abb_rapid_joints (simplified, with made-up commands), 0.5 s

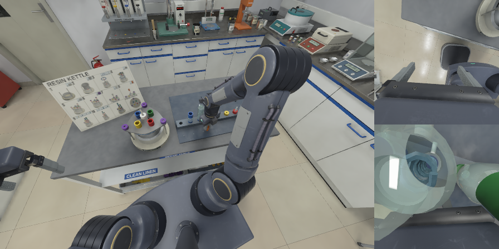R joints -10 23 -28 117 -14 37 -17, 381 -297 34, 0 0 -100, 22 -98 0, 20. L joints -22 -19 -20 106 -26 93 2, 271 340 286, 0 0 -100, 0 -100 0, 110. Torso joints 485. Base. Head -22 55. Camera 38 -27 658, 53 -22 -82, -37 -93 0
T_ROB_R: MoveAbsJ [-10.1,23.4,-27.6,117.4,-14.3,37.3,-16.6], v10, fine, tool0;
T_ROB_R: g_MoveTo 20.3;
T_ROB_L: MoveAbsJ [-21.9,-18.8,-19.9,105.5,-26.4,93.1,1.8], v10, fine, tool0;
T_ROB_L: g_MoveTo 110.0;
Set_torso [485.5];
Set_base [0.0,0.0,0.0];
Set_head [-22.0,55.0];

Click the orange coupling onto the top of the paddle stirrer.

T_ROB_R: MoveAbsJ [-15.2,15.0,-28.0,114.5,-16.6,49.3,-13.9], v150, fine, tool0;
T_ROB_R: g_MoveTo 0.0;
Set_base [0.1,0.2,0.0];
